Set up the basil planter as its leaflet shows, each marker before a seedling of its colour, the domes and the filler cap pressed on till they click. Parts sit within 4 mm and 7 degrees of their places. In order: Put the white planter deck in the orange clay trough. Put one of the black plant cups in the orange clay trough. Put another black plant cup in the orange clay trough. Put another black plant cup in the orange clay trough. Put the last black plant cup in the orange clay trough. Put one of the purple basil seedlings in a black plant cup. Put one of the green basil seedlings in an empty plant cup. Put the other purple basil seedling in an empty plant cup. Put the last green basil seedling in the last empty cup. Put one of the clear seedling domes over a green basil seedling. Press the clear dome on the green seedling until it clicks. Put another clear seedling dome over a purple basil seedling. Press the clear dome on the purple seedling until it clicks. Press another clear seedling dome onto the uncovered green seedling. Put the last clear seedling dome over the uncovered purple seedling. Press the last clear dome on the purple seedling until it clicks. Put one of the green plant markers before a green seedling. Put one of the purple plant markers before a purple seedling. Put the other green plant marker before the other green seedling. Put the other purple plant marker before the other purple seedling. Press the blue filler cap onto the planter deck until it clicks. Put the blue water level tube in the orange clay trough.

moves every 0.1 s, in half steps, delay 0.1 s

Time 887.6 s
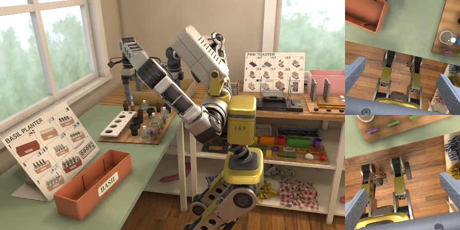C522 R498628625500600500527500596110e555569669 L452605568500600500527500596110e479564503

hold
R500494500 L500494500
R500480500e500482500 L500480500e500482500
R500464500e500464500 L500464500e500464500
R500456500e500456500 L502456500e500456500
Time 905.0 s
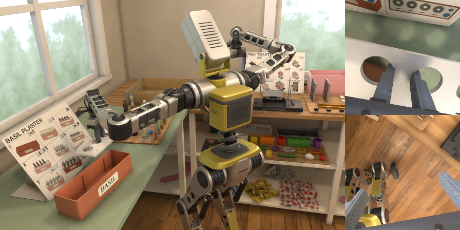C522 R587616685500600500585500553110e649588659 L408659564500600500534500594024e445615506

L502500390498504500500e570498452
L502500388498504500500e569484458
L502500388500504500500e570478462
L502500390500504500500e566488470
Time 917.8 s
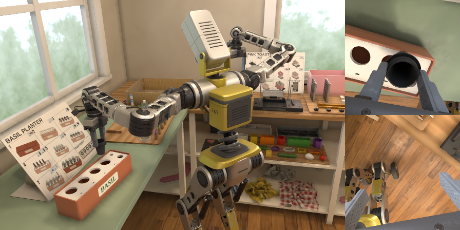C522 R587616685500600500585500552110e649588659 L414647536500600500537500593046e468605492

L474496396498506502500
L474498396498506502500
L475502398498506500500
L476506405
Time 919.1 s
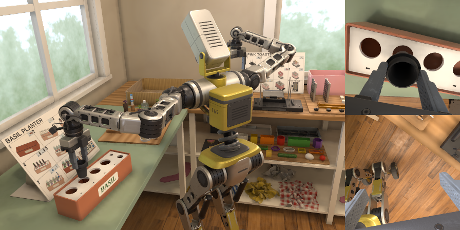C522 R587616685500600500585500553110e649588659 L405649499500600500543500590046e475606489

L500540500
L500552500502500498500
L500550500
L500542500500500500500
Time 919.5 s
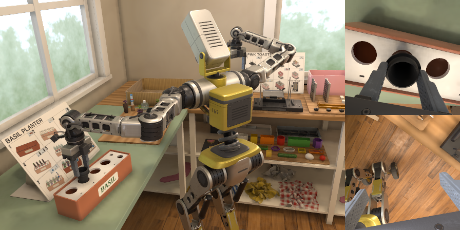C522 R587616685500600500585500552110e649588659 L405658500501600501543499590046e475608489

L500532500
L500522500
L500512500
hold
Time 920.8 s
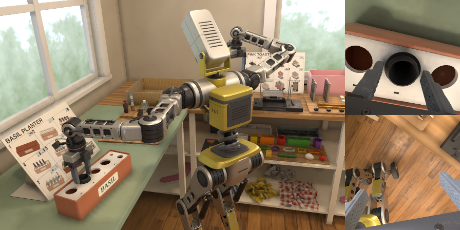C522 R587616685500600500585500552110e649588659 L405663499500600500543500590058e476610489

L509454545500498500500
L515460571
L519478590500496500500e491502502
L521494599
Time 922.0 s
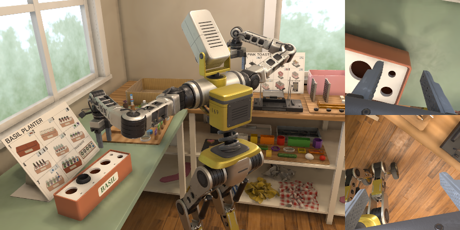C522 R587616685500600500585500553110e649588659 L417656555500600499536500593058e460608495

L523502601500496498500
L523502601500496498500
L523504601502496500500
L523504601502496500500
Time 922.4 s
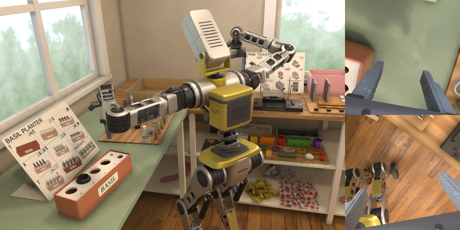C522 R587616685500600500585500553110e649588659 L422656577500600500533500594058e444608507

L522502603500494500500
L520502603
L523504601502496500500
L523502601502496500500
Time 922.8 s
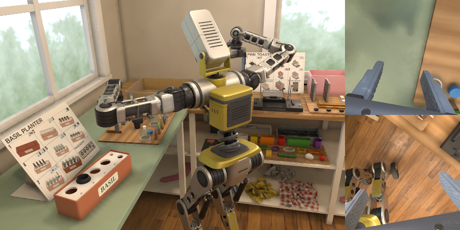C522 R587616685500600500585500552110e649588659 L427657597500600499530501595058e430609526

L523502601502496500500
L522504603500496500503
L523504601500496500500e482502602
L521504601502496500500
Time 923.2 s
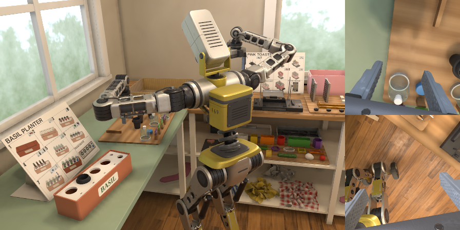C522 R587616685500600500585500552110e649588659 L432657619500600500527500596061e422612549

L521504601502496500500
L521510599502496500500
L522514597502496500500
L517518580502496500500
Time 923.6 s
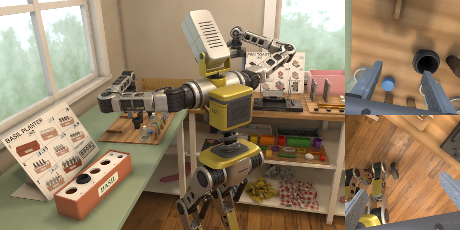C522 R587616685500600500585500552110e649588659 L437659644500600500523500597061e422613571

L511520552
L503516523
L500508508
L500502502500500500500
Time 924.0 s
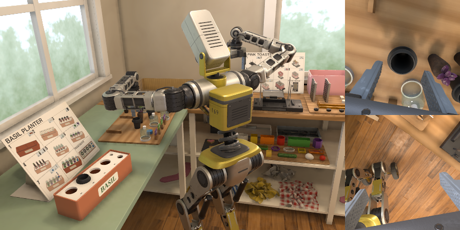C522 R587616685500600500585500553110e649588659 L440662653500600500522500598061e425615583

hold
L500500498
L500504498
L500512498
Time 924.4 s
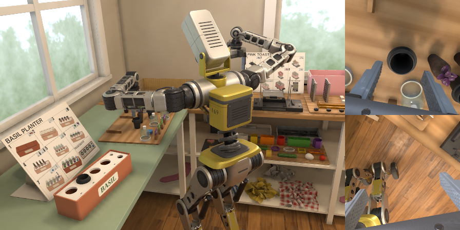C522 R587616685500600500585500552110e649588659 L440663654500600500522500598061e425615583

L500526498
L500538498
L500538498
L500530500e500502500
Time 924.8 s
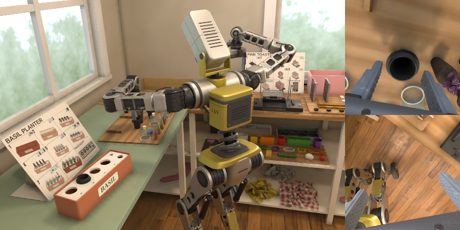C522 R587616685500600500585500552110e649588659 L440669653500600500522500598061e425617583

L500518500
hold
hold
hold
L500500500500500500477
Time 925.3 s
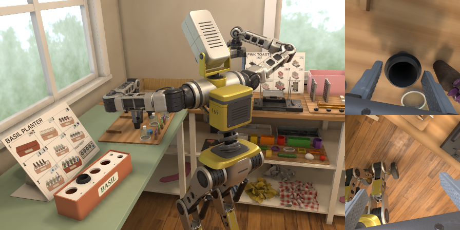C522 R587616685500600500585500552110e649588659 L440672653500600500522500598061e425618583

hold
hold
hold
L499492496
L496482489
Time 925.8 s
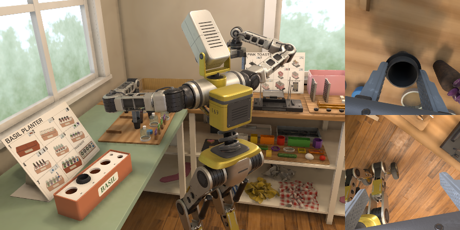C522 R587616685500600500585500552110e649588659 L440672653500600500522500598046e425618583

L493472466500502500500
L488468432
L481468408500504500500
L479472399498506500500
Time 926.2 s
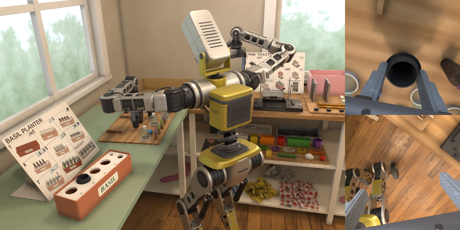C522 R587616685500600500585500552110e649588659 L438667645500600500523500597046e423615575

L480474397
L480476395498504500500
L480476395500506500500
L480476395500506500500
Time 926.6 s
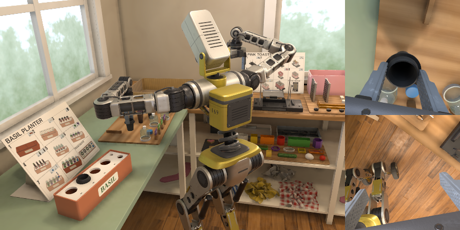C522 R587616685500600500585500552110e649588659 L434661623500600500526500597045e422613552

L480478395498504498500
L480478395498504500500
L480478395498506500500
L480476395498506500500
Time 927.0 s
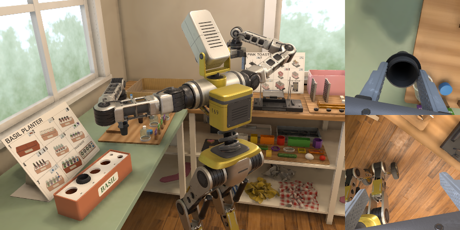C522 R587616685500600500585500552110e649588659 L429656600500600500530500595045e428610529

L480476395498504500500
L480478397500504500500e569496419
L480478397500504500500e571504428
L480478395498504500500e573502436
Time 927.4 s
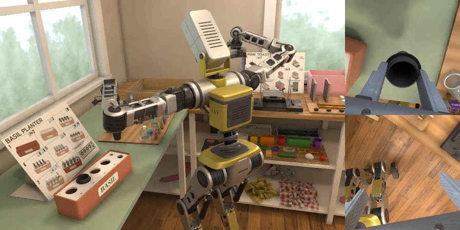C522 R587616685500600500585500552110e649588659 L425651578500600500533500594045e442608509

L480478395498506500500e578484442
L480478395e578464454
L480478397500504500500e576464461
L480478397500506500500e572466469
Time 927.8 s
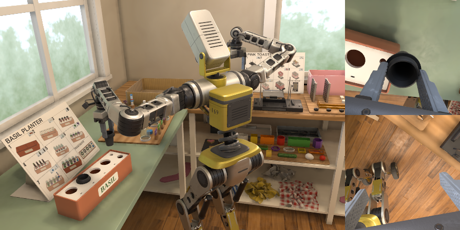C522 R587616685500600500585500552110e649588659 L420646555500600500537500593045e459605496

L478480395e560476478
L478484395498504502500e551490483
L480498397498506502500e542500487
L481514402498506500500e533508489
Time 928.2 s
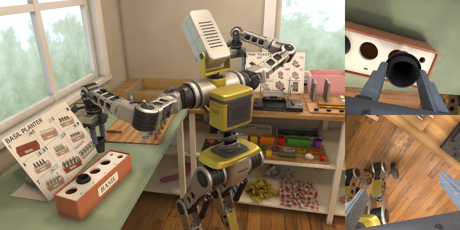C522 R587616685500600500585500553110e649588659 L415642532500600500540499592045e473600490

L486524423
L491532457
L496526483
L499512496500502502500
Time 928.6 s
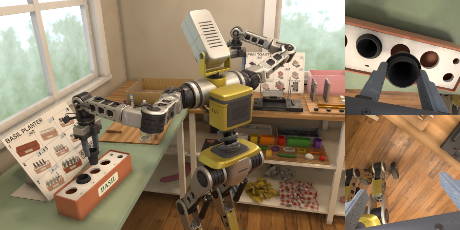C522 R587616685500600500585500553110e649588659 L412647516501600500542500591045e478602489

hold
L502500502500500500500
hold
L500500500
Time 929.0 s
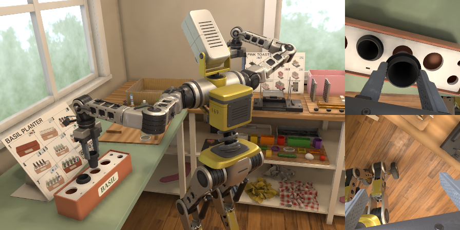C522 R587616685500600500585500552110e649588659 L412648515500600500543500590045e478602488

L500506500
L500518500
L500534500
L500548500
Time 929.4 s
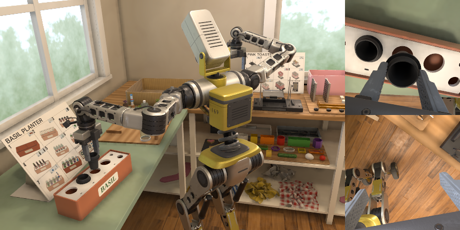C522 R587616685500600500585500552110e649588659 L412650515500600500543500590045e478603488

L500552500
L500548500
L500538500
L500528500
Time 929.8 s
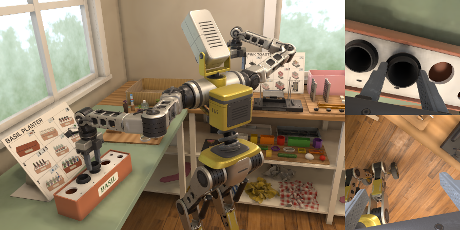C522 R587616685500600500585500552110e649588659 L412662515500600500543500590045e479605488

L500516500
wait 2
L500500500
hold
L500500500500500500512
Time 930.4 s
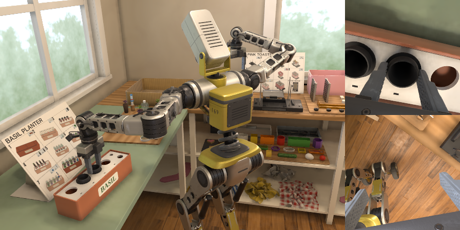C522 R587616685500600500585500552110e649588659 L412665515500600500543500590045e479606488

Le500506500
hold
hold
L500490500
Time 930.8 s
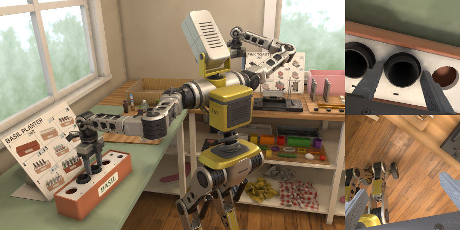C522 R587616685500600500585500552110e649588659 L412665515500600500543500590057e479607488

L500476500
L506462518
L514452550500498500500
L520460578
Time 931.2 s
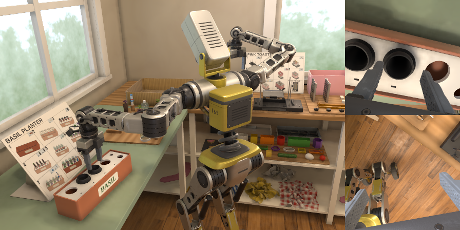C522 R587616685500600500585500552110e649588659 L413659518500600500542500591057e479605488

L524482595500496498500e470498508
L526498604e459504511
L526502606500496500500e449500517
L528502606500496500500e442500522
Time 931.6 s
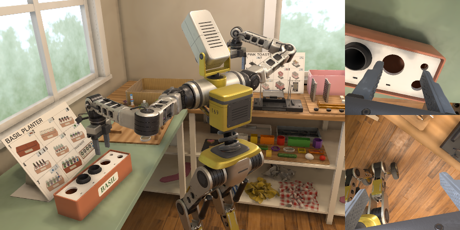C522 R587616685500600500585500552110e649588659 L418655539500600500540500592057e472604490

L528502606502496500500e434500530
L528502606502496498500e426506537
L528504606502496498500
L528502606502496500500
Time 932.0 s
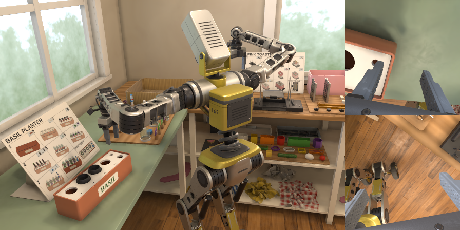C522 R587616685500600500585500553110e649588659 L424655559500600500538500593057e458604496

L528502605500496500500
L526502606500496500500
L526504606502496500500
L528504606502496498500
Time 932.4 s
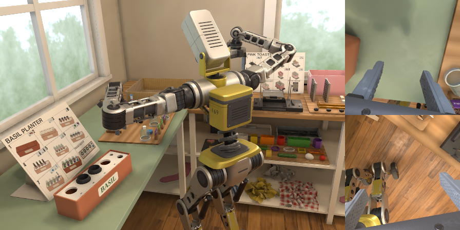C522 R587616685500600500585500552110e649588659 L431656585500600499535500594057e440606512

L528502606500496498500
L526502606500496500503
L526502604502496500500
L528502605502496500500e471516614
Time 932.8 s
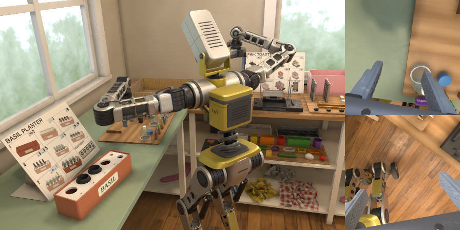C522 R587616685500600500585500552110e649588659 L437656608501600499532500595060e426612535

L528504606500496500500e480506618
L528504606500496500500e491508617
L528502606502496500500
L526502606502496500500
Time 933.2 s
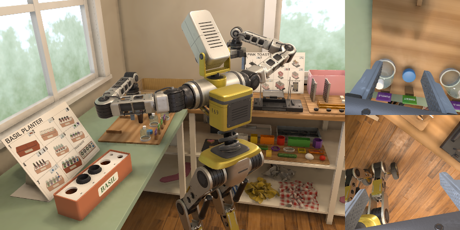C522 R587616685500600500585500552110e649588659 L443657631501600499529500596060e421615561

L526502604
L526502606502496500500
L528502606502496500500
L528504606502496500500
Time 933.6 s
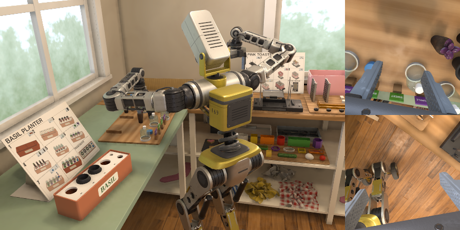C522 R587616685500600500585500552110e649588659 L449657654501600499526500597060e425616585

L526506606
L524510604502498500500
L525514602502496500500e565490586
L520518584e559490566
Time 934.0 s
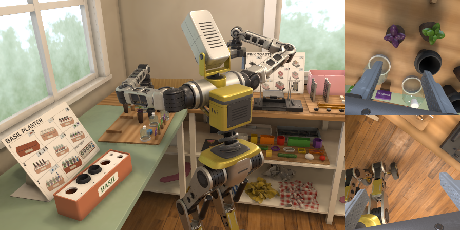C522 R587616685500600500585500552110e649588659 L455659674501600499524500597060e437615606

L512520556
L502518527
L498510510
hold
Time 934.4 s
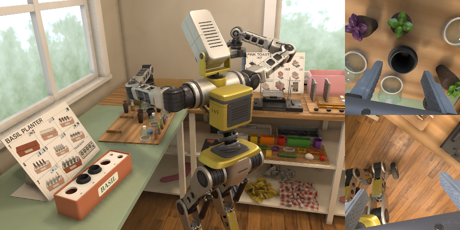C522 R587616685500600500585500553110e649588659 L458663688501600500522500597060e447615617

hold
hold
L500508500500498500500
L500518500500498502500
L500532498
